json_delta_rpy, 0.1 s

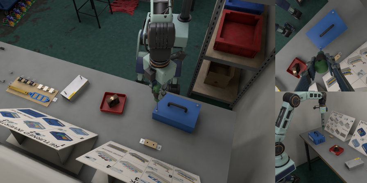R 583 39 251, 0 0 -100, 63 77 0, 30. Base. Camera 976 63 875, -52 -14 -84, -18 98 -5

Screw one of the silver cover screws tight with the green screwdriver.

{"arm": {"position": {"x": 0.3, "y": 1.0, "z": 0.0}, "rotation": {"roll": 0.0, "pitch": 0.0, "yaw": 12.5}, "grip": 0.00}}
